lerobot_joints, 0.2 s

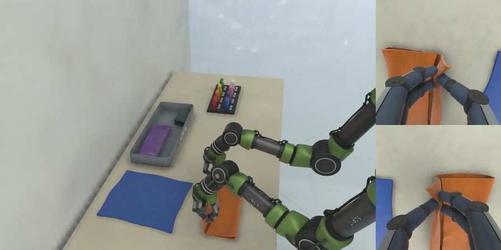R joints -5 19 84 8 -65 167, 646 -158 73, -2 -1 -100, -95 -30 2, 0, tips 0 -8 146, 12 8 147, -12 8 146. L joints -21 17 86 -21 -71 -146, 604 55 73, -2 -1 -100, 98 20 -2, 0, tips 0 5 145, 12 -9 146, -12 -9 146. Torso joints 658. Base. Camera 268 891 1080, 35 -75 -55, -92 -40 -4
{"right_j1.pos": -5.1, "right_j2.pos": 19.3, "right_j3.pos": 83.8, "right_j4.pos": 8.4, "right_j5.pos": -64.9, "right_j6.pos": 166.5, "right_grip.pos": 0, "right_thumb_x.pos": 0.0, "right_thumb_y.pos": -7.5, "right_thumb_z.pos": 146.1, "right_index_x.pos": 11.5, "right_index_y.pos": 8.0, "right_index_z.pos": 147.2, "right_middle_x.pos": -11.5, "right_middle_y.pos": 8.3, "right_middle_z.pos": 146.4, "left_j1.pos": -21.3, "left_j2.pos": 17.4, "left_j3.pos": 86.5, "left_j4.pos": -21.1, "left_j5.pos": -70.8, "left_j6.pos": -146.0, "left_grip.pos": 0, "left_thumb_x.pos": 0.0, "left_thumb_y.pos": 5.5, "left_thumb_z.pos": 145.5, "left_index_x.pos": 11.5, "left_index_y.pos": -9.5, "left_index_z.pos": 146.3, "left_middle_x.pos": -11.5, "left_middle_y.pos": -9.3, "left_middle_z.pos": 146.5, "t1.pos": 658.2, "forward.pos": 0.0, "left.pos": 0.0, "turn_left.pos": 0.0}

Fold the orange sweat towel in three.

{"right_j1.pos": -4.6, "right_j2.pos": 13.5, "right_j3.pos": 91.8, "right_j4.pos": 8.8, "right_j5.pos": -66.6, "right_j6.pos": 166.3, "right_grip.pos": 0, "right_thumb_x.pos": 0.0, "right_thumb_y.pos": 7.7, "right_thumb_z.pos": 138.7, "right_index_x.pos": 11.5, "right_index_y.pos": -4.2, "right_index_z.pos": 142.3, "right_middle_x.pos": -11.5, "right_middle_y.pos": -1.3, "right_middle_z.pos": 142.5, "left_j1.pos": -23.9, "left_j2.pos": 12.4, "left_j3.pos": 93.2, "left_j4.pos": -23.0, "left_j5.pos": -72.5, "left_j6.pos": -144.2, "left_grip.pos": 0, "left_thumb_x.pos": 0.0, "left_thumb_y.pos": -7.8, "left_thumb_z.pos": 139.1, "left_index_x.pos": 11.5, "left_index_y.pos": 0.4, "left_index_z.pos": 142.4, "left_middle_x.pos": -11.5, "left_middle_y.pos": 0.8, "left_middle_z.pos": 142.9, "t1.pos": 658.2, "forward.pos": 0.0, "left.pos": 0.0, "turn_left.pos": 0.0}
